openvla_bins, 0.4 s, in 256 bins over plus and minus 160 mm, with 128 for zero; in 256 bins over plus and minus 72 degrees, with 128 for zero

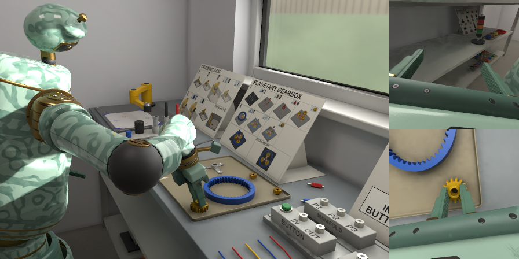R 12 190 993, 26 87 42, 46 27 -84, 22. L -487 224 1480, 95 17 -28, -33 51 -80, 110. Base. Camera 1276, 1 -95 -30

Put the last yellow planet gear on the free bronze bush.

129 95 118 128 128 128 2 128 128 128 128 128 128 255 128 128 128
